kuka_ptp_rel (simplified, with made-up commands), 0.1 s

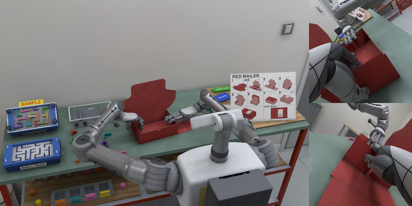R joints 58 29 -30 54 113 -83 -76, 716 -93 -3, -8 47 -88, -12 87 47, 38, tips 31 105 101, 29 153 107, 5 166 110, -17 157 105. L joints 64 58 -58 87 120 -56 -53, 689 187 48, 3 -22 -97, -14 96 -22, 33, tips 15 -28 133, 25 -76 135, 6 -79 135, -11 -78 131. Torso joints 659. Base. Camera -761 494 1274, 79 -23 -57, -27 -96 1

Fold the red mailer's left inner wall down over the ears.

R: GRIP(23.0)
L: GRIP(25.9)
L: SET_thumb({thumb_x 0.2, thumb_y -2.2, thumb_z 0.0})
L: SET_index({index_x -0.9, index_y 1.3, index_z -0.3})
L: SET_middle({middle_x 0.0, middle_y 1.7, middle_z -0.1})
